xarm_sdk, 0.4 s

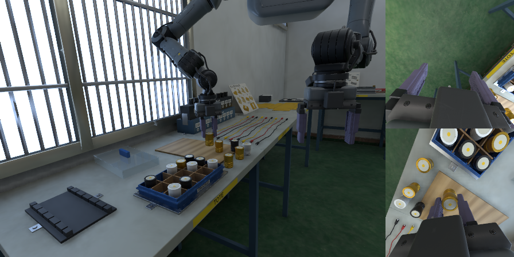R 238 -301 113, 0 1 -100, 42 -91 -1, 34. L 463 33 171, 0 0 -100, 0 -100 0, 94. Base. Camera 1025 -135 332, -93 -27 -24, -27 96 -6
right.set_servo_cartesian([237.6, -301.0, 113.4, -179.7, -0.2, 24.9])
right.set_gripper_position(310)
left.set_servo_cartesian([463.0, 33.3, 170.5, -180.0, 0.0, 0.0])
left.set_gripper_position(850)
base.move(0.0, 0.0, 0.0)

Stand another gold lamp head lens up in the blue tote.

right.set_servo_cartesian([331.0, -291.7, 111.2, -179.8, -0.2, 24.9])
right.set_gripper_position(4)
left.set_servo_cartesian([463.0, 33.2, 170.5, -180.0, 0.0, 0.0])
base.move(0.0, -0.1, 0.0)
